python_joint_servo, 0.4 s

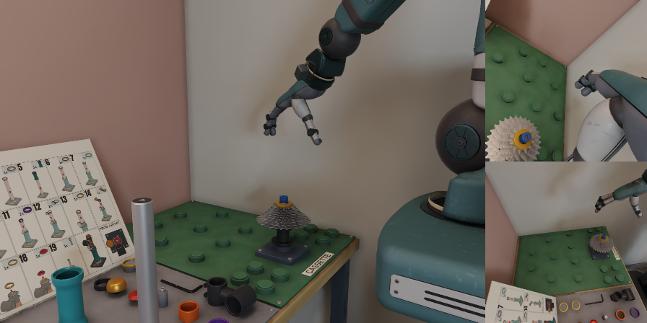R joints 20 -12 139 16 0, 426 -120 272, 1 0 -100, 94 -35 1, 96, tips 14 -33 110, 21 126 111, 4 125 112. Torso joints 646. Base. Camera 4 632 405, 58 -79 -20, -81 -59 -1
arm.servo_j([0.355, -0.214, 2.429, 0.274, 0.000])
arm.gripper.move(0.096)
arm.move_thumb(0.014, -0.033, 0.110)
arm.move_index(0.021, 0.126, 0.111)
arm.move_middle(0.004, 0.125, 0.112)
torso.move(0.646)
base.move(0.000, 0.000, 0.000)

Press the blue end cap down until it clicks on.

arm.servo_j([0.357, -0.276, 2.416, 0.353, -0.002])
arm.move_thumb(0.015, -0.037, 0.106)
arm.move_index(0.021, 0.130, 0.107)
arm.move_middle(0.004, 0.131, 0.107)
